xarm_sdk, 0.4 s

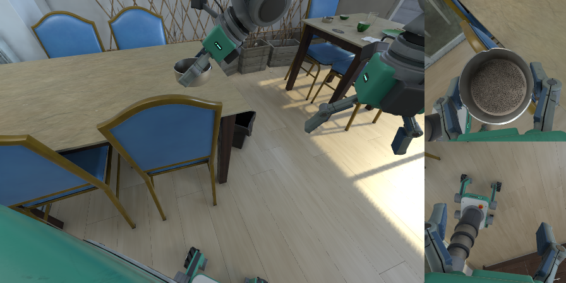R 397 -122 1012, 0 0 -100, 0 -100 0, 116. L 490 233 1029, -13 69 -71, 98 18 0, 92. Base. Camera 117 25 1239, 62 25 -75, 37 -93 0
right.set_servo_cartesian([396.7, -122.2, 1011.9, -179.8, 0.1, 0.0])
right.set_gripper_position(850)
left.set_servo_cartesian([490.1, 233.4, 1029.4, -179.7, -44.9, 100.1])
left.set_gripper_position(677)
base.move(0.0, 0.0, 0.0)

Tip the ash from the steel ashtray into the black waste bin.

right.set_servo_cartesian([396.6, -121.5, 1012.1, -180.0, 0.1, 0.0])
left.set_servo_cartesian([490.0, 234.2, 1029.6, -179.7, -44.7, 100.1])
left.set_gripper_position(606)
base.move(-2.2, -57.4, -2.9)
